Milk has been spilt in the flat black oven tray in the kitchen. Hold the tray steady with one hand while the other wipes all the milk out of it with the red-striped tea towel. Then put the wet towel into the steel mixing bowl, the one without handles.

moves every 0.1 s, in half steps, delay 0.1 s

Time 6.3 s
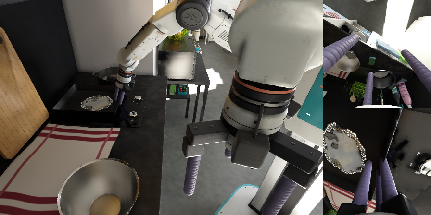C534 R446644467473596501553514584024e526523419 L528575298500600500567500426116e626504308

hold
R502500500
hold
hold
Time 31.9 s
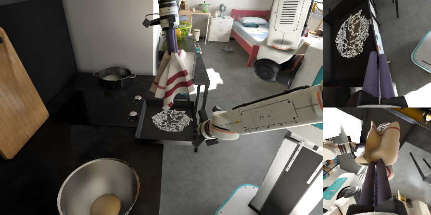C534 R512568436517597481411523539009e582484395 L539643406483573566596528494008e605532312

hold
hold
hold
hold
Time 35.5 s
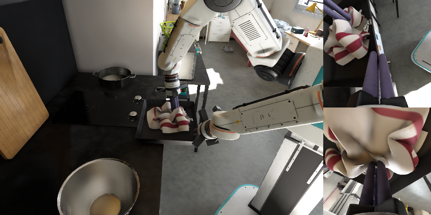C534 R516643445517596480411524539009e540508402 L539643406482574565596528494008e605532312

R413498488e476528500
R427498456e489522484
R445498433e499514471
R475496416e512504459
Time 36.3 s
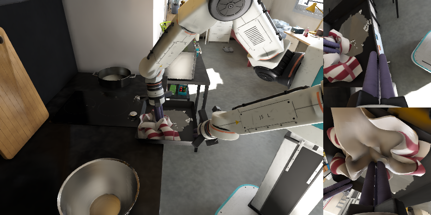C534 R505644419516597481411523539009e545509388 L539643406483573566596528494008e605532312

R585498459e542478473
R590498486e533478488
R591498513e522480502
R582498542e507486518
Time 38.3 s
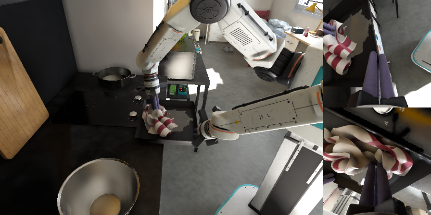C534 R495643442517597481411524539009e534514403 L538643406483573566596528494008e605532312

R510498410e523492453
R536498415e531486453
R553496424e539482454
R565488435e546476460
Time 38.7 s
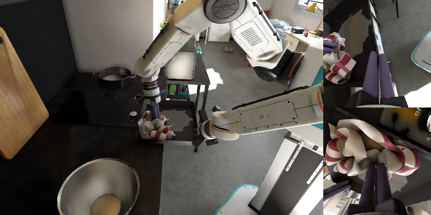C534 R499644423517597481411523539009e540512392 L538643406483573566596528494008e605532312

R569482448e547472466
R546486472
hold
hold
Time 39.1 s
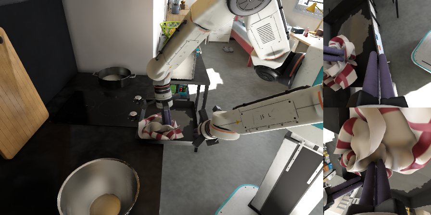C534 R510641413516597481411523539009e550506384 L539642406483573566596528494008e605532312

hold
hold
R504496499
hold
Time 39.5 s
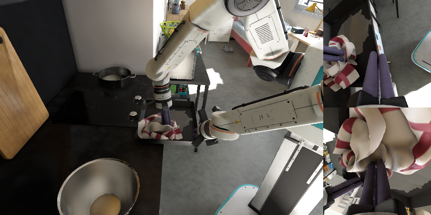C534 R509641414517597480411524539009e550506385 L538643406483573566596528494008e605532312

R503496496
hold
hold
hold
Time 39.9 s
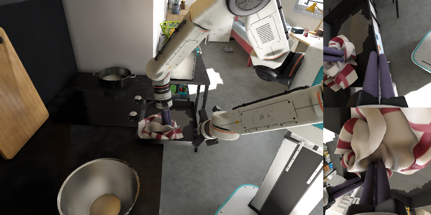C534 R509641413517597480411523539009e550506384 L539643406482573566596528494008e605532312

hold
R503450496
R501404492e557460490
R504386489e565460488
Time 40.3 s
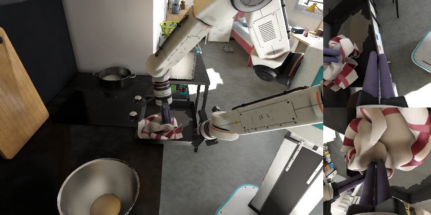C534 R509631412516597480411523539009e557501383 L538643406483573566596528494008e605532312

R502388490e562464497
R498390491e556466504
R496390489e551470507
R494390487e548474507
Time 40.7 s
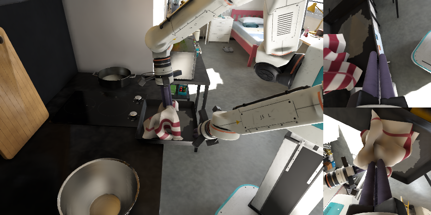C534 R508607410516597480411523539009e572493383 L539643406483573566596528494008e605532312

R493392480e543478508
R489394472500496502500e539480509
R484398465501492504500e533484508
R480404456501488506500e527490507
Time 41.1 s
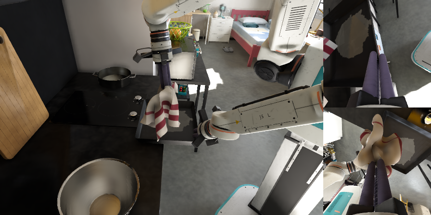C534 R505584404515597482409521536009e583488384 L539642406483573566596528494008e605532312

R475408449501484508500e519494506
R470414442501482508500e509496504
R467416437501482508500e500498502
R467420435501484508500e493500503
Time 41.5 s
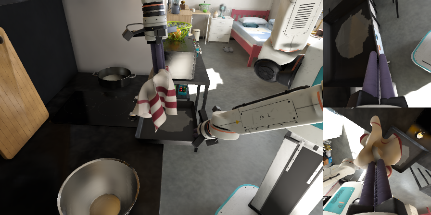C534 R497565392512598485404515524009e587487385 L539643406483573566596528494008e605532312

R470426440501486508500e489500504
R482454464499490506500
R496482487
R504496501
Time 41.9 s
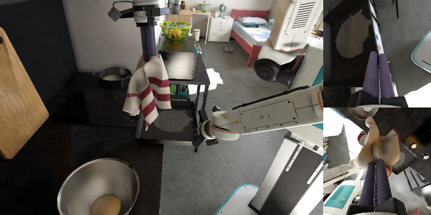C534 R493555383509599486402511517009e586486385 L539643406483573566596528494008e605532312

hold
hold
R504498499
hold
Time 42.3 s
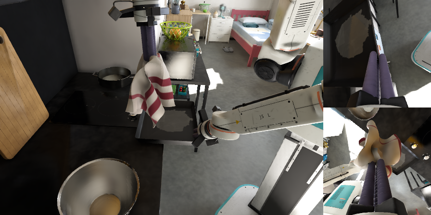C534 R493555383509599486402511517009e586486386 L539643406483573566596528494008e605532312

R504500501
hold
R504498501
hold
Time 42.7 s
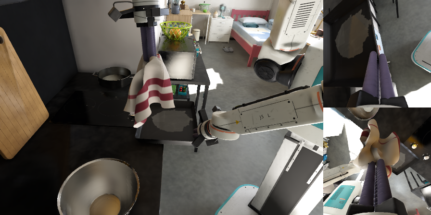C534 R493555384509599486402511517009e586486386 L539643406483573566596528494008e605532312

hold
hold
hold
hold
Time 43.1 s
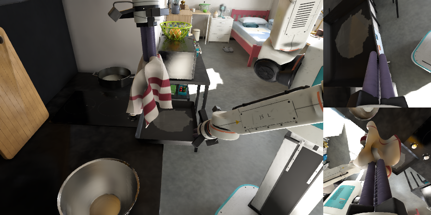C534 R493555384509599486402511517009e586486386 L539643406483573566596528494008e605532312

hold
hold
hold
hold
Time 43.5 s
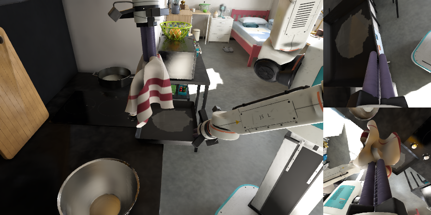C534 R493555384509599486402511517009e586486386 L539643406483573566596528494008e605532312

hold
hold
hold
hold
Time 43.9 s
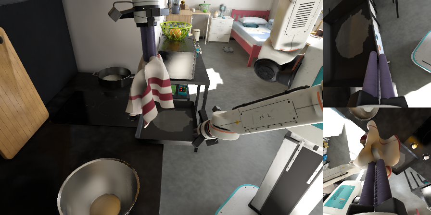C534 R493555384509599486402511517009e586486386 L539643406483573566596528494008e605532312

hold
hold
hold
hold
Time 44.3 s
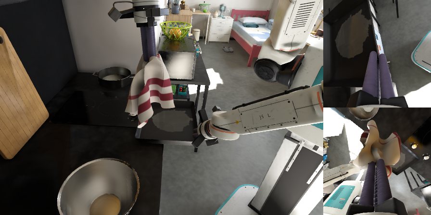C534 R493555384509599486402511517009e586486386 L539643406483573566596528494008e605532312

hold
hold
hold
hold
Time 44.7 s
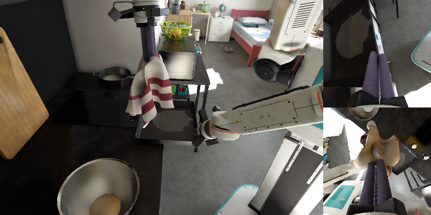C534 R493555384509599486402511517009e586486386 L539643406483573566596528494008e605532312

hold
hold
hold
hold
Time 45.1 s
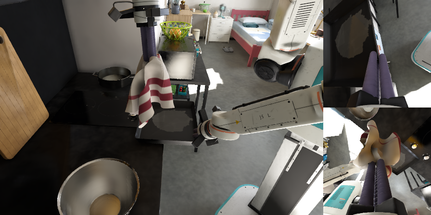C534 R493555384509599486402511517009e586486386 L539643406483573566596528494008e605532312

hold
hold
hold
hold
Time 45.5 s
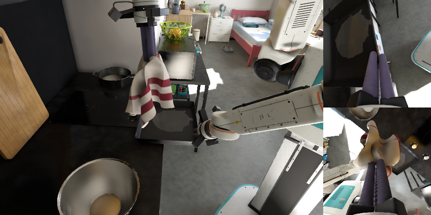C534 R493555384509599486402511517009e586486386 L539643406483573566596528494008e605532312

hold
hold
hold
hold
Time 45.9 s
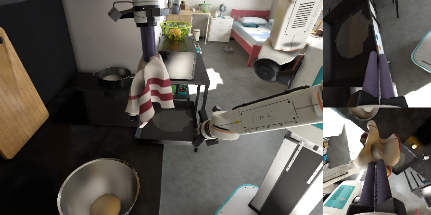C534 R493555384509599486402511517009e586486386 L539643406483573566596528494008e605532312

hold
hold
hold
hold
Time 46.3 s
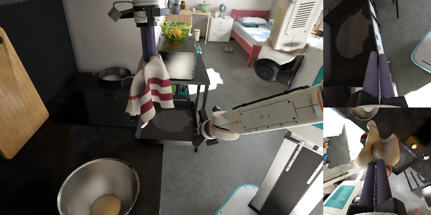C534 R493555384509599486402511517009e586486386 L539643406483573566596528494008e605532312

hold
hold
hold
hold
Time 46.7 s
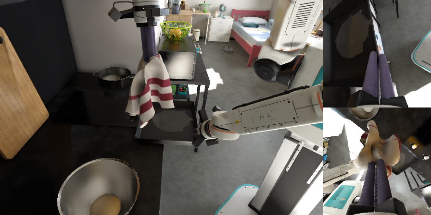C534 R493555384509599486402511517009e586486386 L539643406483573566596528494008e605532312

hold
hold
hold
hold
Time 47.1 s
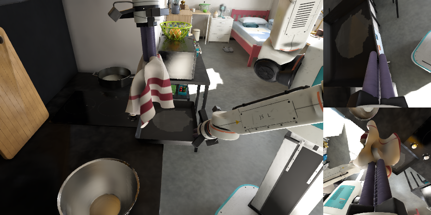C534 R493555384509599486402511517009e586486386 L539643406483573566596528494008e605532312

hold
hold
hold
hold
